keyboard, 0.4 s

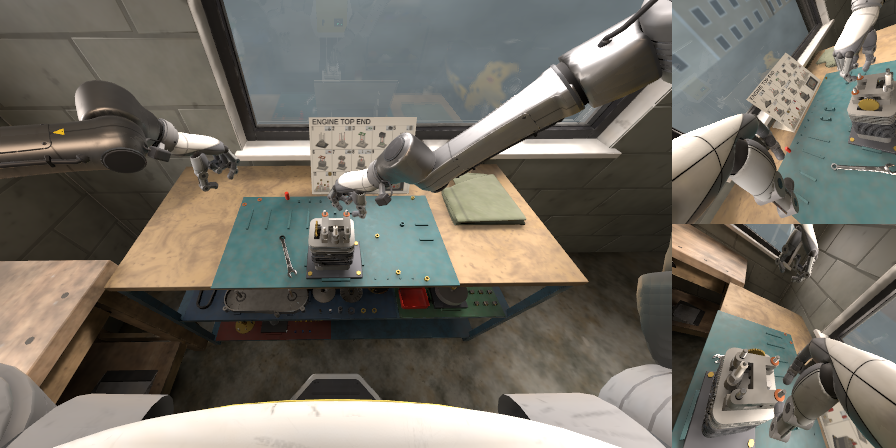R 31 454 421, -3 100 2, -86 -3 50, 16, tips 16 27 122, 18 72 124, 7 47 79, -11 44 70. L -286 371 447, 0 100 0, -58 0 -81, 16, tips 16 -28 122, 17 -73 124, 7 -47 80, -11 -44 71. Base. Head 0 50. Camera 668, 0 77 64, 100 0 0

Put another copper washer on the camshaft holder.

R> r19 s1 x2 ring 0 0 1 L> x1
